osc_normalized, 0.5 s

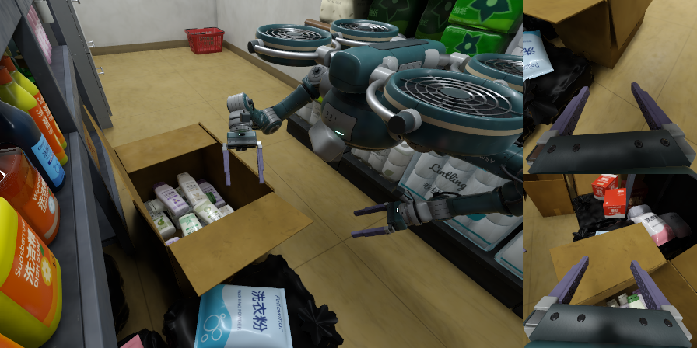R 432 -10 471, 30 73 -62, 92 -38 0, 80. L 135 184 318, 47 -60 -65, -78 -62 1, 80. Camera 685 458 945, -42 -64 -64, -86 52 4

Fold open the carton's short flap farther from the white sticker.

done
